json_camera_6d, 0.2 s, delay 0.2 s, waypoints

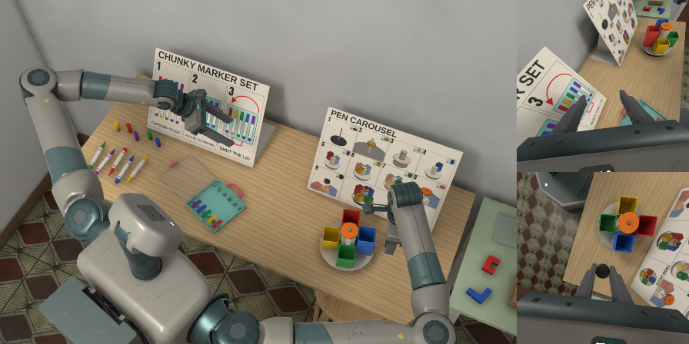R 370 203 1749, 4 55 84, 23 -82 53, 30. L -93 -127 1946, 67 36 65, 7 84 -54, 80. Base. Camera 1775, -4 -54 -84
{"right": {"position": [0.370, 0.203, 1.749], "rotation": [-0.974, -0.168, 0.154, 0.225, -0.821, 0.525], "gripper": 0.030}, "left": {"position": [-0.093, -0.127, 1.946], "rotation": [0.738, -0.406, -0.538, 0.066, 0.838, -0.541], "gripper": 0.080}, "base": [0.000, 0.000, 0.000]}

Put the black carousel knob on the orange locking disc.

{"right": {"position": [0.308, 0.149, 1.782], "rotation": [-0.994, 0.105, -0.021, -0.100, -0.830, 0.549], "gripper": 0.020}, "left": {"position": [-0.094, -0.128, 1.945], "rotation": [0.736, -0.406, -0.541, 0.060, 0.837, -0.545], "gripper": 0.080}, "base": [-0.001, 0.000, 0.000]}
